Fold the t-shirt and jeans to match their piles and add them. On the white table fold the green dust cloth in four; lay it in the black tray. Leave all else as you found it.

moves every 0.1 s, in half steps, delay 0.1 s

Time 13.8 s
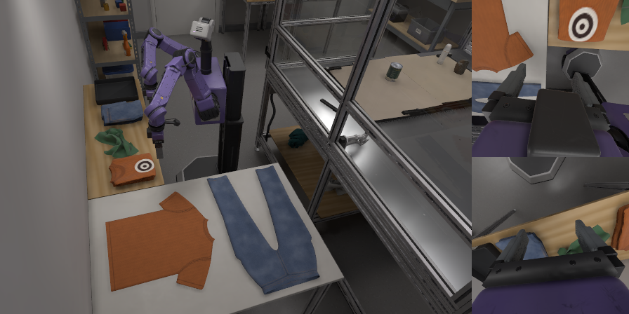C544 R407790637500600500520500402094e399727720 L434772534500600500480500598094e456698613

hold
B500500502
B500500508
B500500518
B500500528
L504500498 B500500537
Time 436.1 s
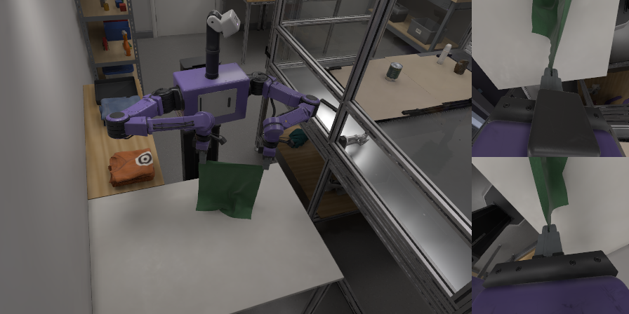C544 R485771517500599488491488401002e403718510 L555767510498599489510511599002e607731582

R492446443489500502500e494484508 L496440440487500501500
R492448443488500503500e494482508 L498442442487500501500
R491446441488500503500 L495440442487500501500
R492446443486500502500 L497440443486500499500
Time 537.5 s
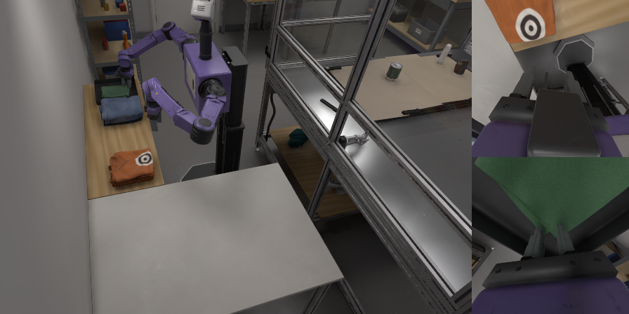C544 R341827740491600502403491524028e416736766 L425770574500600500510500599060e485724516

R502486501500500500504
R500466503500500500510
R499446502
R500438500500500500516
R501438498
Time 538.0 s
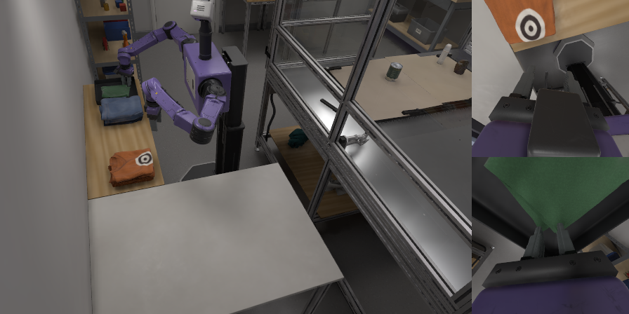C544 R341822740491600502403491524030e418736767 L424770574500600500510500599060e485724516

R500438500501498498510
R502440504501496496500
R504440508499496494508
R507440510497496493500
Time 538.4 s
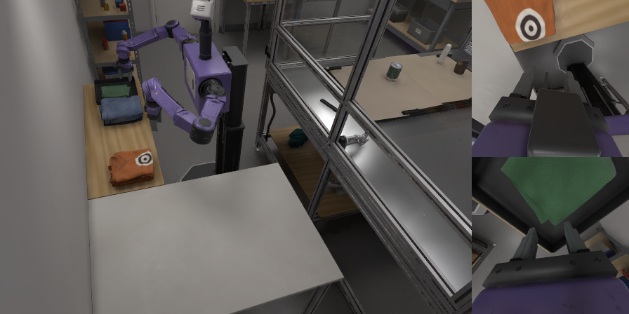C544 R342810740493600502403493523061e421734769 L424770574500600500510500599060e485724516

R510440510497496493509
R512440511497496493500
R513442512500496493508
R515442513500496493500
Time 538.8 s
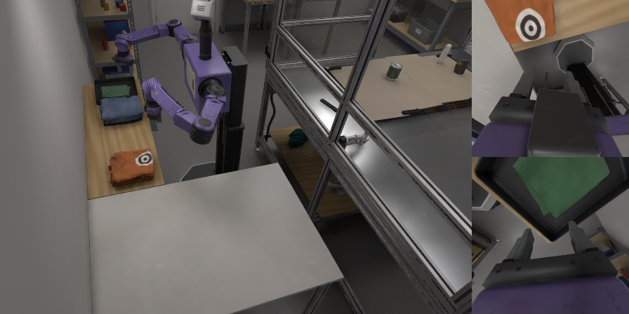C544 R343801742496600500402496521078e423733770 L424770574500600500510500599060e485724516

R518446513500496493505
R520446510499494494500
R523450506498490496503
R527450507498488499500
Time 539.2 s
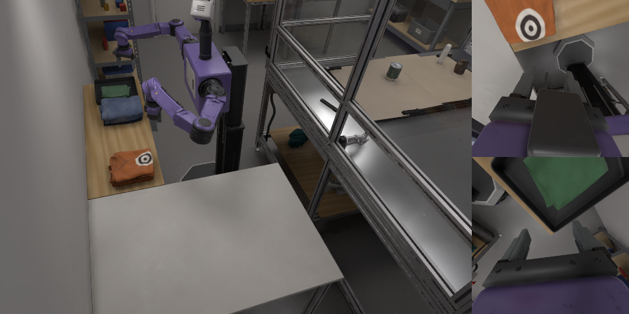C544 R346792744499600500402499518086e426733771 L424770574500600500510500599060e485724516

R533452506500486500504
R537454507500486500500e532494513
R541454505501484498503e535492510 Le499496502
R544456504501484498500e535494513
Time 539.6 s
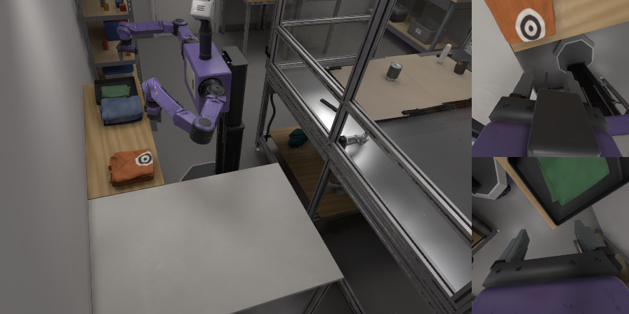C544 R352784745499600500400499510093e431733773 L424770574500600500510500599060e485724516

R545460503501486498500e536498511
R533472502500490500500e526500509
Re515500503
hold
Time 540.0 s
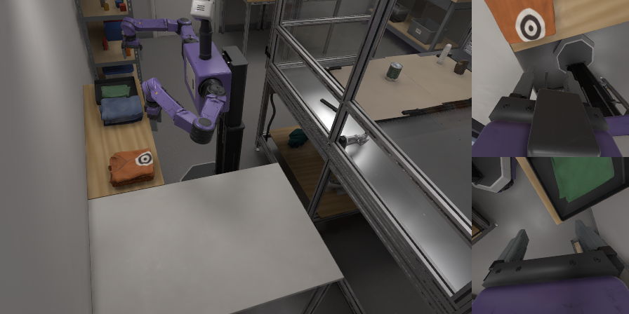C544 R358777746499600500400499502093e437732774 L425770574500600500510500599060e485723516

hold
hold
hold
hold
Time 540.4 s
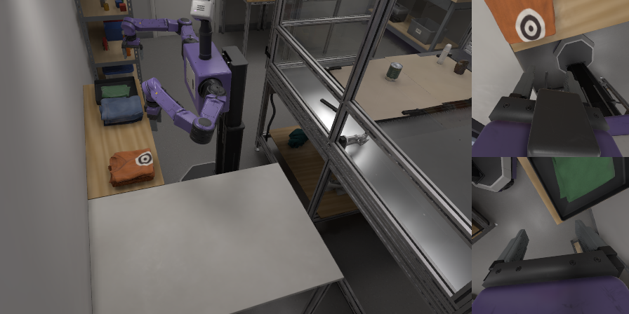C544 R359777746500600500400500501093e437732775 L424770574500600500510500599060e485723516

hold
hold
hold
hold
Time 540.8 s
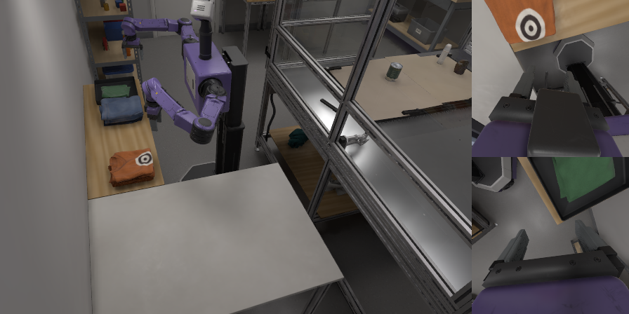C544 R359777746500600500400500501093e437732775 L424770574500600500510500599060e485723516

hold
hold
hold
hold
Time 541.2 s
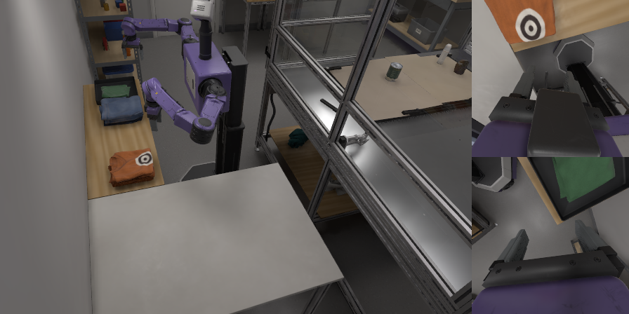C544 R359777746500600500400500501093e437732775 L424770574500600500510500599060e485723516

done
